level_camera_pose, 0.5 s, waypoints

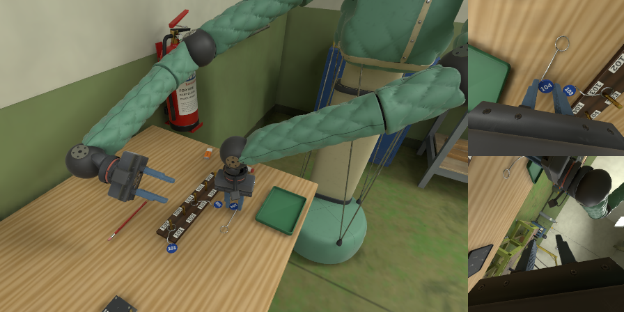R -153 437 417, 95 20 -26, 32 -72 62, 39. L 14 612 524, -1 100 0, -97 0 24, 29. Camera 640, 1 62 78, 100 -2 0
R462609354595520474532428562039 L504653381499600500403500524029

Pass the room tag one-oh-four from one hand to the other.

R462609354595519474532428562039 L511655392500600500403500524025
